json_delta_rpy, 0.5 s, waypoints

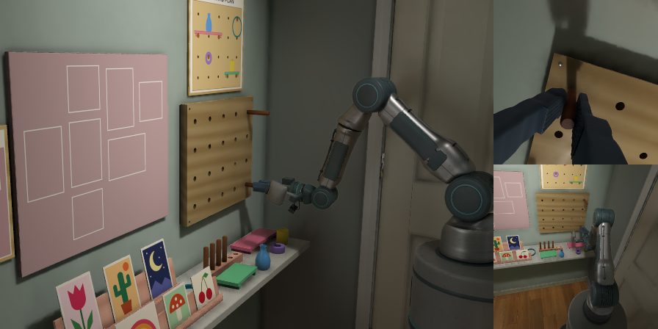R 743 73 211, 97 24 0, -24 97 0, 14. Base. Camera -457 1544 665, 64 -75 -19, -76 -65 2

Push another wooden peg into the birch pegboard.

{"arm": {"position": {"x": 2.2, "y": 0.1, "z": -0.3}, "rotation": {"roll": 0.0, "pitch": 0.1, "yaw": 0.0}, "grip": 0.31}, "base": {"forward": 0.4, "left": 0.1, "turn_left": 0.0}}
